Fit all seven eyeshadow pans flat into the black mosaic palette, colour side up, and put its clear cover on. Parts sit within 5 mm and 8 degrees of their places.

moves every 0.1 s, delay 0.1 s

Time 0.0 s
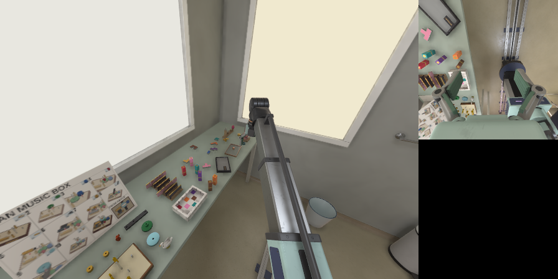C531 R554603402500600500584500445096e554556380

hold
B502500501
B506500505
B512500511
B518500517
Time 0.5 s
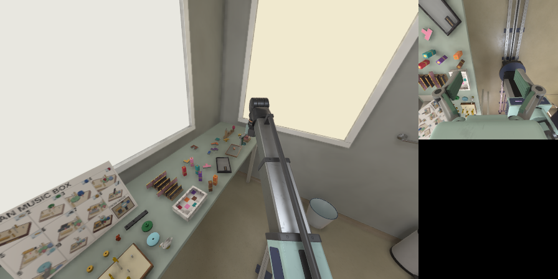C530 R554603403500600500584500446096e554556380

B524500522
B530499527
B536498531
B541497536
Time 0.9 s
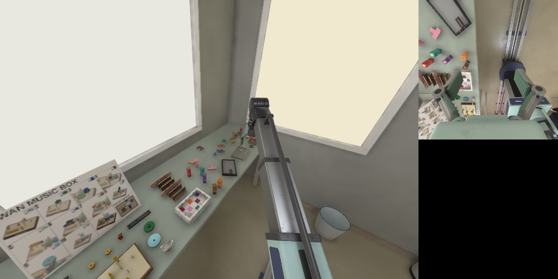C531 R556604403500600500584500446096e556557379

B546496540
B551494544
B556491547
B559488550
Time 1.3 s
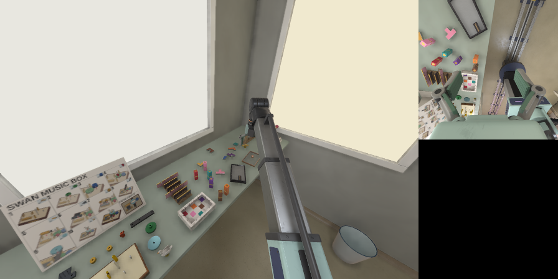C531 R554603406500600500584500446096e555557381

B562485553
B564483555
B566479557
B566475558
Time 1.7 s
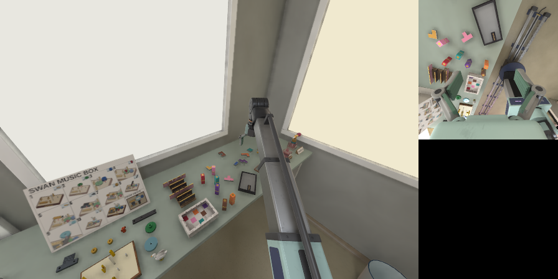C531 R551604402500600500584500445096e551558377

B566473558
B565470558
B562466558
B559465557
